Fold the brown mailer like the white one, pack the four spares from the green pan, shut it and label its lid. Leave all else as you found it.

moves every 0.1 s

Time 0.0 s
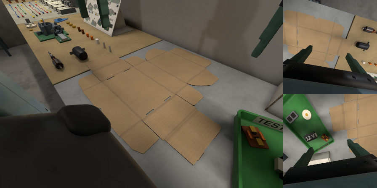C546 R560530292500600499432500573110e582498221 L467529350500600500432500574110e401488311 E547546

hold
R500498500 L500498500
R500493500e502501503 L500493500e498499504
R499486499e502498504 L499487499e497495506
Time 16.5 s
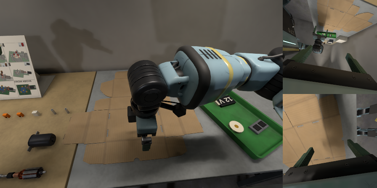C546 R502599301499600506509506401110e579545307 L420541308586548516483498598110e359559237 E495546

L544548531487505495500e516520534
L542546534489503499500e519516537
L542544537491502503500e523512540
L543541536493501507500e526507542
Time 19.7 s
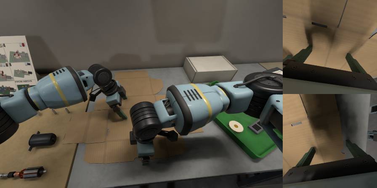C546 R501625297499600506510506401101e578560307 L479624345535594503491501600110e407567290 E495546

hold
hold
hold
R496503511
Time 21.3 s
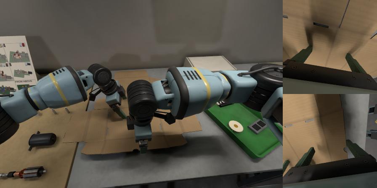C546 R500614304500600503511503401104e577555308 L479624346534594503491501600109e407567290 E495546

hold
R498500509
hold
R499501507
R504503496
R510506485
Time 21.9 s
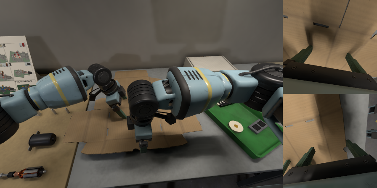C546 R500614304500600504510504401103e578555308 L479624346534594503491501600109e407567290 E495546

R519514484
R524522490e520508494
R523523497
R519517502
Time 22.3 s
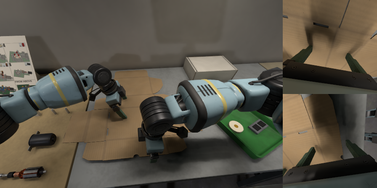C546 R509622298499600506510506401101e586558305 L479624346534594503491501600109e407567289 E495546

R511509510
R503500516
R499487517
R499477515
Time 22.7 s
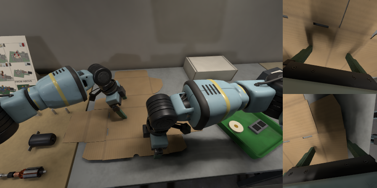C546 R512622302499600505510505401102e589558305 L479624346534594503491501600109e407567289 E495546

R499474518
R498477520
R498479522
R498481524
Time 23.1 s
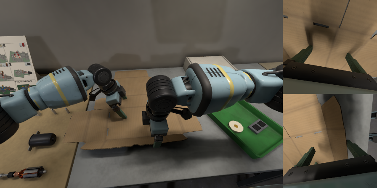C546 R511612309499600505510505401102e589552305 L479624346534594503490501600109e407567289 E495546

R498487526500501500500
R498493526499501500484e495492502
R498499524
R498503521500500500461
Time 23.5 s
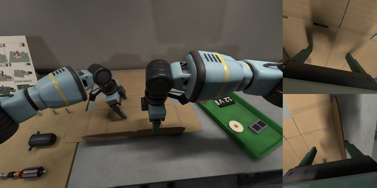C546 R510608318500600504509504400086e587549306 L479624346535594503490501600109e407567289 E495546

R498507517499500500500
R499511514499500500461
R499516511499500500500
R500519508499500500466
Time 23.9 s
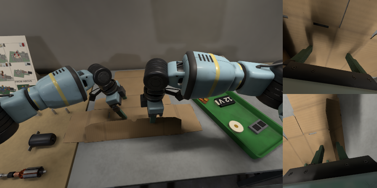C546 R510613324500600502509502400034e585552306 L479624346535594503490501600109e407567289 E495546

R500521504499500500500
R500523504
R500526505
R500526504499500499500
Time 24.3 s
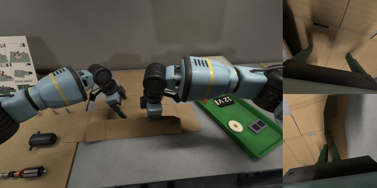C546 R509617325500600501510501400014e584555307 L479624346534594503490501600109e407567290 E495546

R502509498
R504489491500500500510e507491499
R511472478500500500500e517482497
R518461466500500500519e524478494
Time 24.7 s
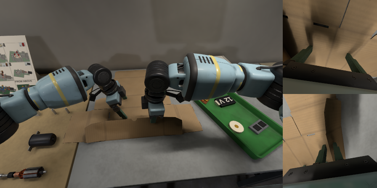C546 R511613322500600500510500400022e588551305 L479624345535594503490501600109e408567289 E495546

R524465457
R528474452498500500509
R532486450495500499500
R536495450492500499507
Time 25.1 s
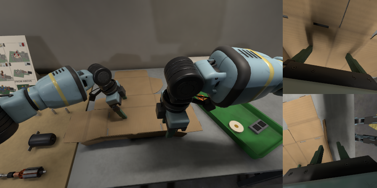C546 R523599300500600498510498400044e601546301 L479624346535594503490501600109e407567289 E495546

R536508454492500499500e535504480
R533520461493500499500
R520536483498500499500
R507548505504500500500 L502515498501500500500
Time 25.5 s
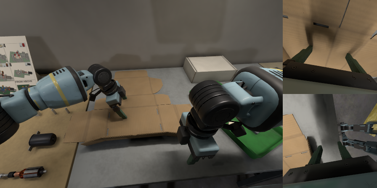C546 R536608286501600491509491401051e612551294 L479624346534594503490501600109e407567290 E495546

R500543518506500500500
R499530521506500500500
R499517517505500501500
R499510510
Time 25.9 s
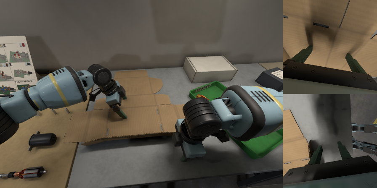C546 R535622293500600499510499400051e612558293 L479624346535594503490501600109e407567289 E495546

R500504505501500500500
hold
hold
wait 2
R500501501
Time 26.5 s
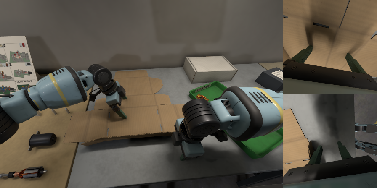C546 R535622294500600500510500400051e612558293 L479624346535594503490501600109e407567289 E495546

R500501502
hold
hold
hold
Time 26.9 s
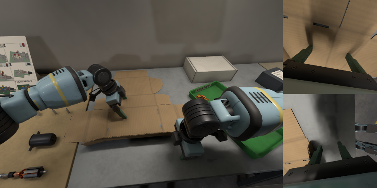C546 R535623294500600500510500400050e612558293 L479624346535594503490501600109e407567289 E495546

R504501516
R507501530500499500513e504493499
R505500530
R500500523500500500516
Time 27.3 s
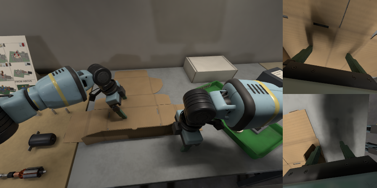C546 R537622303500600500510500401070e613556292 L479624346535594503490501600109e407567289 E495546

R493500520
R487501519
R480501517
R476501515
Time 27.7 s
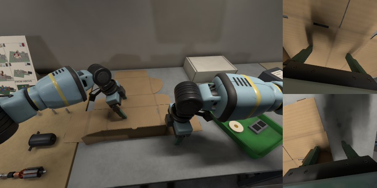C546 R530622311500600500510500401074e607557296 L479624346535594503490501600109e407567289 E495546

R474500510
R474500505500500500483
R475501503
R476501503500500500473e478499510
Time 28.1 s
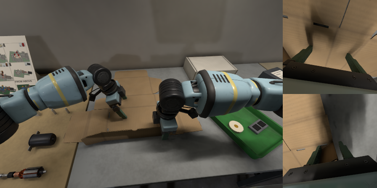C546 R520622313501600500510500400050e597558302 L479624346535594503490501600109e407567289 E495546

R479501500
R482501497500500500480
R486501496
R489501496500500501482
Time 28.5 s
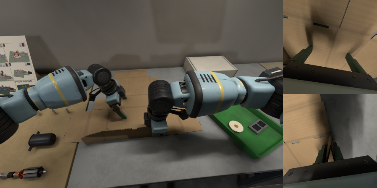C546 R513622311501600500510500401019e589558304 L479624346535594503490501600109e407567289 E495546

R491501496
R492500500500500501495
R494500501
R494499501501499501510
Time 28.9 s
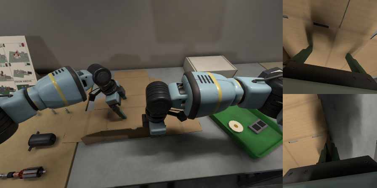C546 R511622310501600499510499400011e588558305 L479624346534594502491501600109e407567289 E495546

R495494503501499501500
R498486506500500500522
R500468509500502500500
R502454513500506500518
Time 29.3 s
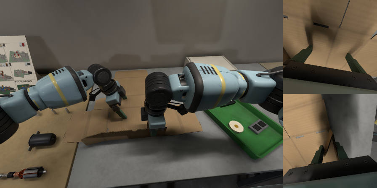C546 R510612312500600501508501400046e587555305 L479624345535594502491501600109e407567289 E495546

R506459524500521500500e503476501
R510473534499536500513e504483500
R513484540499544500500e504490499
R513490540500545500512
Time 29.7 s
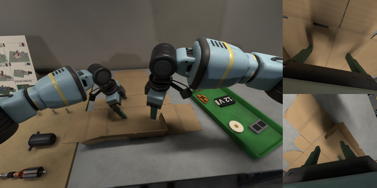C546 R514601326500600500456500410072e589547305 L479624346535594503491501600108e407567289 E495546

R513493540500545500500
R514496540500545501512
R516510544500542502500
R518527547499539503509e498511500
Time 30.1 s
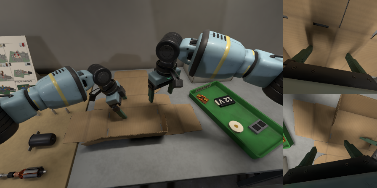C546 R521603344498600499411498454096e589548306 L479624346535594503491501600108e407567289 E495546

R518540546499534503500
R516543542499528503500
R510542528499518502500
R504536515500508501500
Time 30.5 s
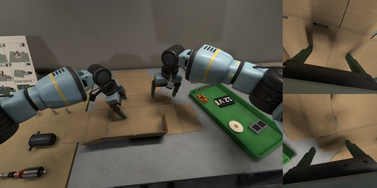C546 R526620358495600498401494489098e585556306 L479624346535594503491501600108e407567289 E495546

R499527505501502501500
R499519502501500500503
R500510501
R499504501500500500500
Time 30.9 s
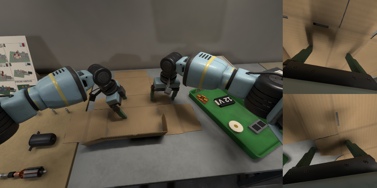C546 R526626359495600500401495490101e583560306 L479624346535594503491501600108e407567289 E495546

hold
hold
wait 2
R491503501 L501514498
R485503502
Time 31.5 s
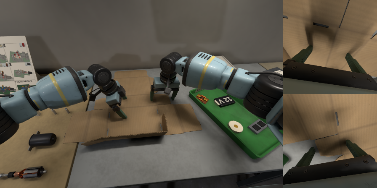C546 R525626359495600499401495490102e582560306 L479624346535594503491501600108e407567289 E495546

R485503501
R492502501 L502513498
R495497500500499502497
R494492500
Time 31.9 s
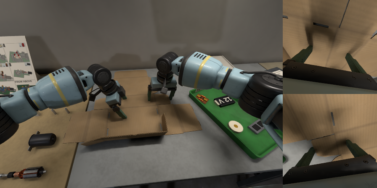C546 R523625359496600499401496491102e580560306 L479624346535594503491501600108e407567289 E495546

R492486500e501491502
R491484500e499490502
R488483500e497491502
R485482499
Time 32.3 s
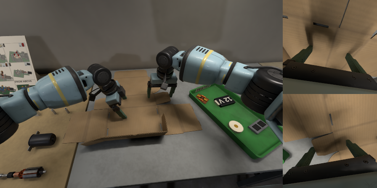C546 R522619359496600499401496491103e580556307 L479624346535594503490501600109e407567289 E495546

R482484498
R480486498
R477489498499499503500
R475493498499499504500
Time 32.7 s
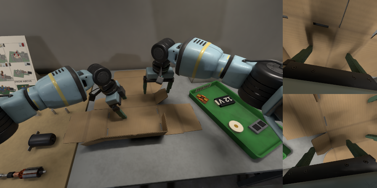C546 R516611359497600499401497491103e576553308 L479624346535594503490501600109e407567289 E495546

R473497497499499505500
R472501497500498507482
R474507497499498508500
R478512498499499508460
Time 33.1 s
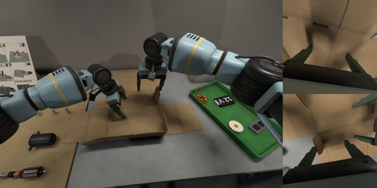C546 R507607358493600500401493490085e570551309 L479624346535594503490501600109e407567290 E495546

R485519499498499508474
R491523500499499508462
R498525501499500506500
R499524501499500506471e506512498
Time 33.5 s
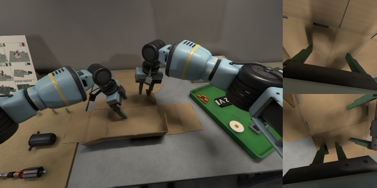C546 R503613357485599498402485490033e570556308 L479624345535594503490501600108e407567289 E495546

R498520501500499505500
R499521501500500504500
R500521501500500502500
R502517501
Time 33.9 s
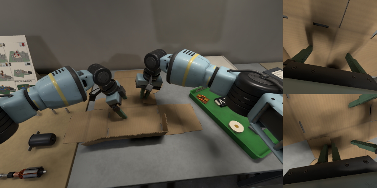C546 R501621357479598498403479489014e571561308 L479624345535594503490501600109e407567289 E495546

R507495502
R511469502500500500510
R522455503
R533457503500500500529e529476498
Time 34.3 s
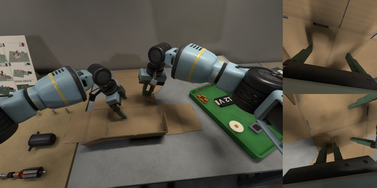C546 R507612357479598498403479490022e576557308 L479624345535594503490501600109e407567289 E495546

R539469501500500499500
R540485495499500498527
R542504484499500497500
R546515473500500495523
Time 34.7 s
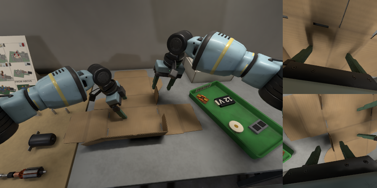C546 R521603356481598498402481490062e592552304 L479624345535594503490501600109e407567289 E495546

R549522467500500494500
R548522466500500494521e546503475
R547524466500500494500e543501473
R542525468500500495507
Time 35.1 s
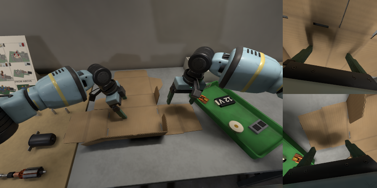C546 R545613340490600499401490490097e612554294 L479624345535594503490501600109e407567289 E495546

R528528478500500496500
R513529489
R504525497
R500518500
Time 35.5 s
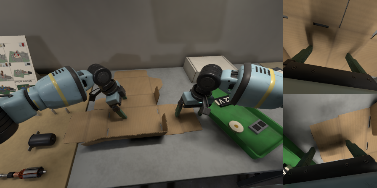C546 R553624333494600500401494490101e618558288 L479624345535594503490501600109e407567289 E495546

R499509501
hold
hold
R491504500 L501515498
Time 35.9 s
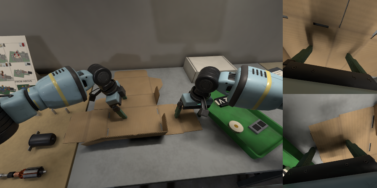C546 R553625333495600500401495490101e617559289 L479624346535594503490501600109e407567289 E495546

R483503500499499501500
R484503499
R491502500
R492496500
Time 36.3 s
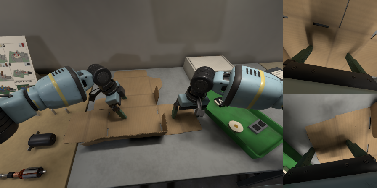C546 R549626333497600499401497490104e614559291 L479624346535594503490501600109e407567289 E495546

R492490500
R491485500
R489483500500500503507
R486482500
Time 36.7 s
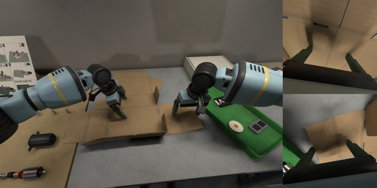C546 R549620333496600499401496490104e614557291 L479624345535594503491501600109e407567289 E495546

R484482500
R481483499e494492506
R480486499e493492506
R482492499
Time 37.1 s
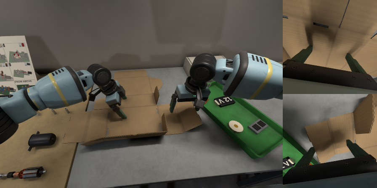C546 R545613333498600500401498490104e612554293 L479624346535594503491501600109e407567289 E495546

R487497500
R502502501
R516507503
R522522504
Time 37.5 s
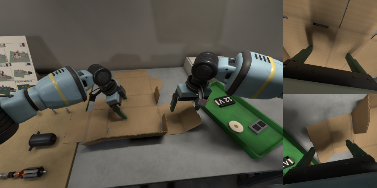C546 R547612333495600499401495489101e615554291 L479624346535594503491501600109e407567289 E495546

R519533503
R511532502
R503521502 L501516498
R493510501
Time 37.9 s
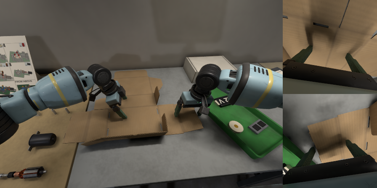C546 R552624333494600499401494490101e617559289 L479624346535594503491501600109e407567289 E495546

R485501499500500500496
R486489500
R487480499500499501481e495489506
R485477499
